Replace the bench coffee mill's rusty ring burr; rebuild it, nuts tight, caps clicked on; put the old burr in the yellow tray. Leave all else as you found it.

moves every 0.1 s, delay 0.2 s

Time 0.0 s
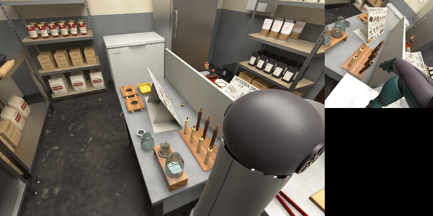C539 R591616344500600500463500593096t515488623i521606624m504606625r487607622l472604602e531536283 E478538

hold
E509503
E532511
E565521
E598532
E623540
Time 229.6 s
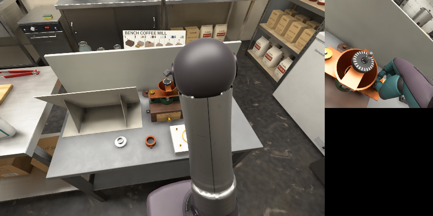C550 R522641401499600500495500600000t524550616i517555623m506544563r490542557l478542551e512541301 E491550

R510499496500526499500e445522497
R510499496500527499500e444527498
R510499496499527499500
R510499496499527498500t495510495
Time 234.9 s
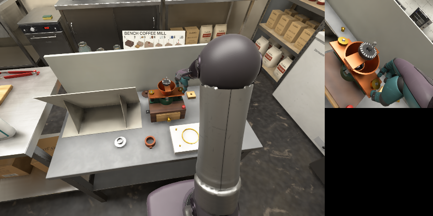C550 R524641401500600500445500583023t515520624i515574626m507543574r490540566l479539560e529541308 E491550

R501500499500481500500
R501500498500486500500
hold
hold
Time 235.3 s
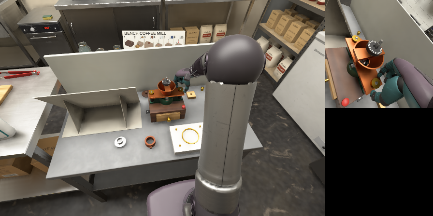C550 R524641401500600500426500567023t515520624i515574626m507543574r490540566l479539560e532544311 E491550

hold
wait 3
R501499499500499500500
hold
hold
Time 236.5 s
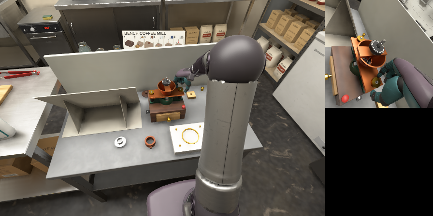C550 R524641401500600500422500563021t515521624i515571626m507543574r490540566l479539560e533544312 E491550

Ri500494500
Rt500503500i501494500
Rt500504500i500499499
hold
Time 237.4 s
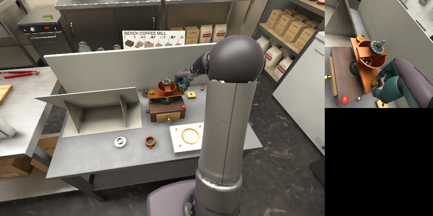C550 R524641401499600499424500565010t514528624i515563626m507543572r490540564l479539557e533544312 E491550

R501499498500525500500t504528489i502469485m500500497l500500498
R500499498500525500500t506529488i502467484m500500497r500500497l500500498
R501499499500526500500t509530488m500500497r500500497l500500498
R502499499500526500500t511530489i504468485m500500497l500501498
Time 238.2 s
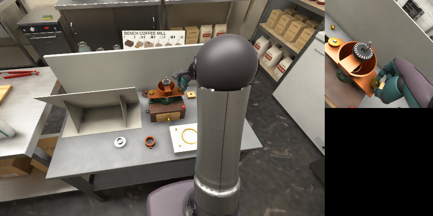C550 R524641401499600500470500596007t509530623i516562625m507543565r490541558l479541553e523540304 E491550

R499499497500526500500t516528489i505470486
R499499497500526500500t517528489m500501499r499501499l500501499
R498499497500526500500
R492499498500525500500t508521491r500502499
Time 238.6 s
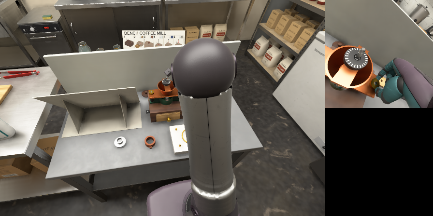C550 R526641401500600500500500600000t510536622i516558625m507544563r490542557l478542551e513541301 E491550

R490500498499525500500t507519492i506471486
R490501498499525500500
R491501498500525500500
R491500496500525500500t509510495e445533498
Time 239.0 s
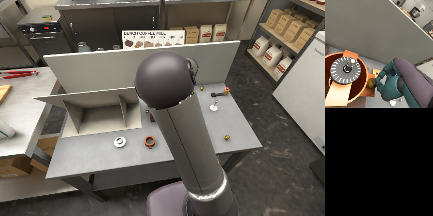C550 R526641402500600500526500597000t509547618i516556624m507545563r490543556l478542551e500544300 E491550

R492500496500523500500t507510496i506470484e450535499
R492500496500516500500
Ri506469484
R493501496499503501500i506468484
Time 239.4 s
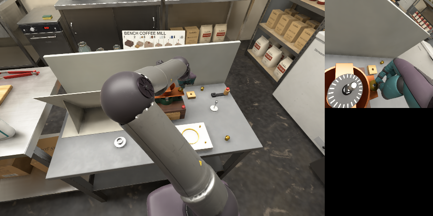C550 R526641401500600501554499584000t510552616i516556625m507545563r490543556l478542551e481557299 E491550

Rt507510496
Ri506467483
Rt508511495i507466482
R500499499500500500500i507465482
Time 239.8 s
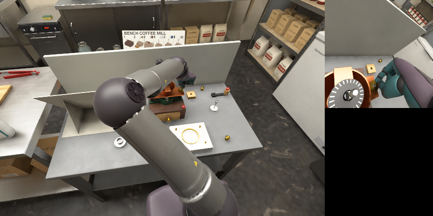C550 R525640402500600501557499582000t510552617i516556626m507545563r490543556l478542551e479558300 E491550

Rt508512494
R499500498i507465482
Rt508515493
Ri507466482
R500499499500500500500
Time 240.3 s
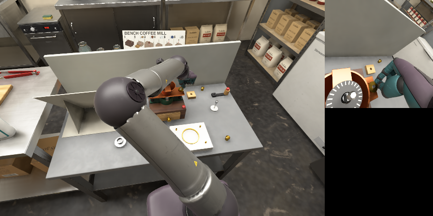C550 R526640402500600502557498582000t510550619i517553626m507545563r490543556l478542551e480558300 E491550

Rt509516492i507466481
Rt508516491i507467482
Rt508512493i506476487
Rt508511493i506479488l500499501
Rt507512493
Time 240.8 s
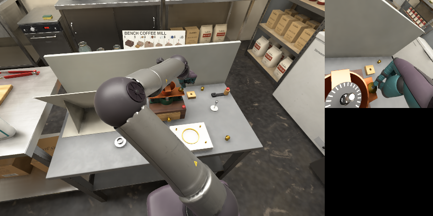C550 R527639403501600502557498582000t509551618i518544623m507545563r490543556l478542551e480558300 E491550

Rt507512493i506480489m500500501r500500501
Rt506499499i504494498m500499503r500499502l501500501
Rt504477504i501519504m499499506r500498506l501498505
Rt503464505i500536505m499498508l501498507
Rt501467504i495539503m500499508
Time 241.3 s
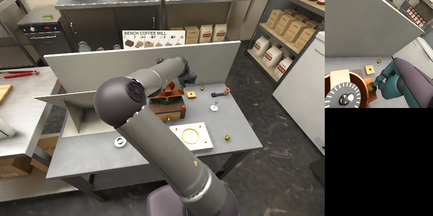C550 R527639403501600502557498582000t511547618i523544624m507544566r490542558l478541553e480558301 E491550

Rt501478502i493538498m500500506r500500502l500500504
Rt502484502i497512497r500500502
Rt502495502i499500499r500500502
Rt501500501i500494501r500500502
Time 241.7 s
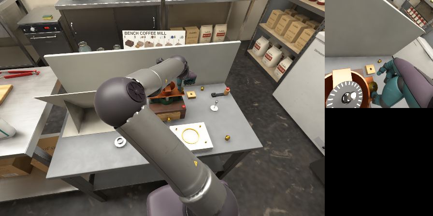C550 R526640402500600502557498582036t513514622i516585626m506543574r490541563l478539559e480558301 E491550

Rt501503501
Rr500499501
Ri500499499r500499501
Rt501501501i499499499
hold
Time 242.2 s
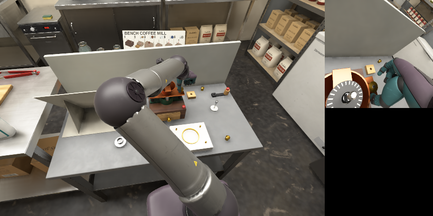C550 R526640402501600502557498582032t514514624i516578626m506544574r490540565l478539560e480558301 E491550

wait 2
R497502497499495501500t500505500i500495500
R493504494498490501500
R494504494498484501500t500505500
R496502495499481500500t500508499i500492499m500500499
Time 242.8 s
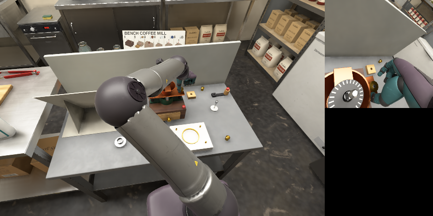C550 R525640402500600501553499585026t515518625i515575626m506544574r490540566l478539560e482556300 E491550

R499501498500478500500t500501500i500498500m500500499
R499500498500477500500i500501500m500501500
R500499499500477500500m500500501
R499499498500477500500
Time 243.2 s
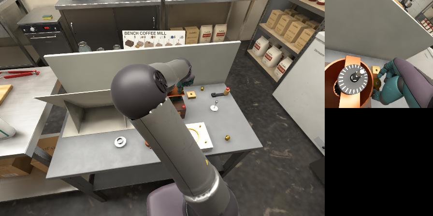C550 R524642401500600499531501595021t515522624i515571625m506544574r490540566l478539560e494548300 E491550

R500499498500477500500
R499499498500477501500
R499499499500477501500
R499499499500477501500
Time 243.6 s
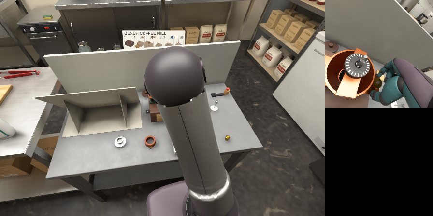C550 R523642400501600499505501600023t515520625i515574625m506544575r490540566l478539560e509542301 E491550

R499499499500477500500
R500500498500477500500
R500500498500476500500
R500500498500476501500
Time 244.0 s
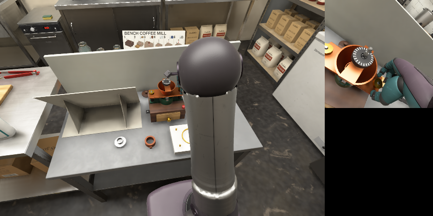C550 R523642400501600499478501598023t515520625i515573625m506544575r490540566l478539560e521540302 E491550

R499500499500477501500e517503510
R499500499500477501500
R499500498500477500500i500499500
R499500498500477500500
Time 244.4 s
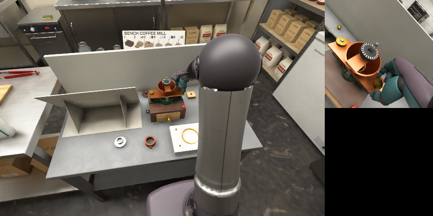C550 R522642400501600499452501588023t515520625i515574625m506544575r490540566l478539560e527540305 E491550

R499501498500477500500
R499501498500478500500
R500501498499481500500
R499501497499486500500
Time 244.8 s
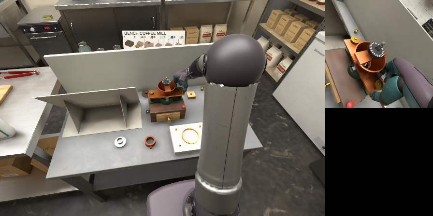C550 R522642400501600500433501574023t515520625i515573625m506543575r490540566l478539560e530542308 E491550

R498501497499491500500
R498501496500495500500
hold
hold
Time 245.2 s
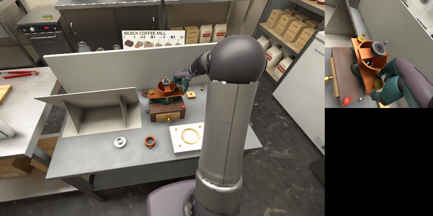C550 R522642400501600499423501564023t515520625i514574625m506543575r490540566l478539560e533544311 E491550

hold
R499499496i502499500
R500498497501498500500
hold
hold
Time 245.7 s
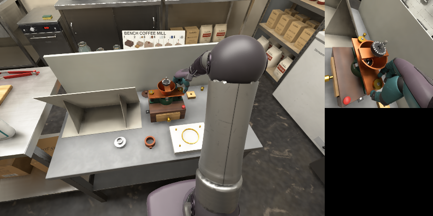C550 R523642400501600499422501563023t515520625i514573625m506543575r490540566l478539560e533544311 E491550

hold
hold
R499499500i502500501
R499499501501500500500
Ri502501501
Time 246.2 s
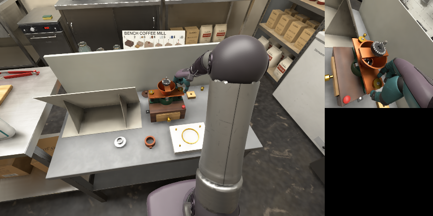C550 R523641400500600500422500562023t515520625i515572625m506543575r490540566l478539560e534544311 E491550

Ri501501500
R500499499
Ri500502499
Ri499502500
Ri499502500
Rt500506500i499496500
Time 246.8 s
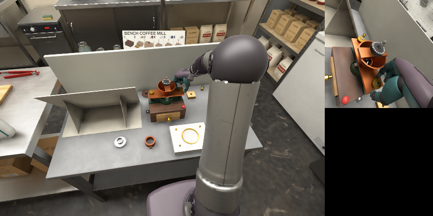C550 R523641401500600500422500562023t515520625i516573626m506543575r490540566l478539560e534544312 E491550

Ri499495500
Rt500506500i500494500
Rt500505500i500494500
Rt500500499i500494500
Ri500494500
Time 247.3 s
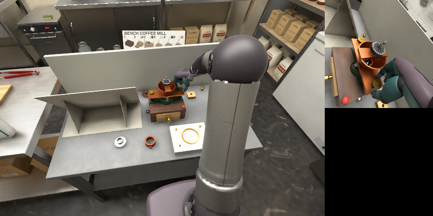C550 R523641401500600500422500562016t515525625i515569626m506543574r490540566l478539560e534544312 E491550

hold
Rt501514497i502488496m500500498r500500499l501500499
Rt503527492i504478491m500500497r500500497l501500497
Rt503531490i505474489m500500497
R501499499500505500500i504474489m500500497r500500497
